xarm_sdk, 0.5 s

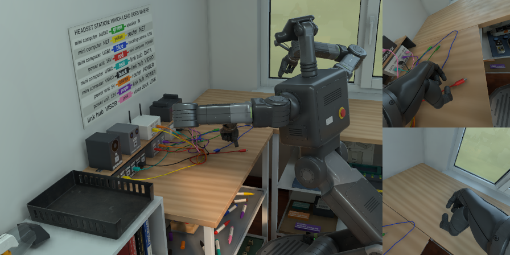R 397 -337 266, 35 21 -91, 52 -85 0, 6, tips 18 32 107, 18 63 107, 7 44 74, -10 40 66, -21 39 59. L 375 52 38, -11 -13 -99, -77 64 0, 7, tips 17 -32 107, 18 -63 108, 6 -44 74, -10 -40 66, -22 -39 60. Base. Camera -786 1531 907, 64 -66 -38, -73 -68 -6
right.set_servo_cartesian([397.3, -336.6, 266.4, 179.7, -24.0, 31.6])
right.set_gripper_position(57)
right.move_thumb(17.7, 31.9, 106.5)
right.move_index(17.8, 62.6, 107.4)
right.move_middle(6.7, 43.9, 74.3)
right.move_ring(-9.5, 40.1, 65.7)
right.move_little(-21.3, 39.2, 59.4)
left.set_servo_cartesian([374.6, 52.1, 37.9, 179.9, -9.7, -129.9])
left.set_gripper_position(59)
left.move_thumb(17.3, -31.5, 106.6)
left.move_index(17.9, -62.8, 107.9)
left.move_middle(5.9, -43.6, 73.9)
left.move_ring(-9.8, -40.2, 66.1)
left.move_little(-21.7, -38.7, 59.6)
base.move(0.0, 0.0, 0.0)

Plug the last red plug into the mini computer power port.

right.set_servo_cartesian([397.6, -336.6, 266.3, 179.7, -24.0, 31.6])
right.set_gripper_position(55)
right.move_thumb(17.6, 32.1, 106.5)
right.move_index(17.9, 62.9, 107.4)
right.move_middle(6.6, 44.0, 74.5)
right.move_ring(-9.5, 40.1, 65.3)
right.move_little(-20.7, 39.0, 59.1)
left.set_servo_cartesian([369.5, 41.8, 3.4, 179.8, -9.7, -130.4])
left.set_gripper_position(57)
left.move_thumb(17.1, -31.5, 106.6)
left.move_index(17.8, -62.2, 107.7)
left.move_middle(5.8, -43.7, 74.1)
left.move_ring(-10.0, -40.2, 66.5)
left.move_little(-21.5, -38.6, 59.6)
